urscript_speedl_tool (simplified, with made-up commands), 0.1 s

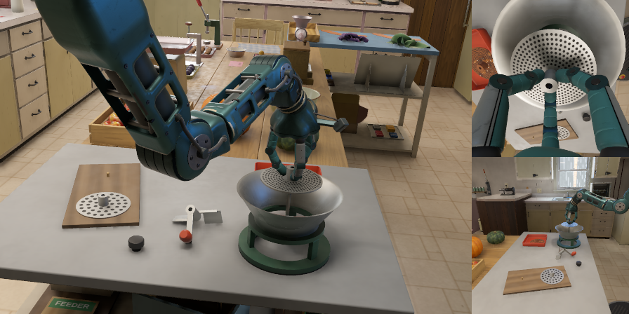R 140 437 955, 6 99 12, -76 12 -64, 18, tips 0 -18 152, 15 8 152, -15 8 153. Base. Camera 1430, 2 40 92, 100 -5 0

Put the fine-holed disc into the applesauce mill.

speedl(in_tool([-0.004, 0.001, 0.022, 0.00, 0.00, 0.00]), a=5)
rq_move(250)
set_thumb([0.000, 0.000, 0.000])
set_index([0.000, 0.000, 0.000])
set_middle([0.000, 0.000, 0.000])
set_base([0.000, 0.000, 0.00])
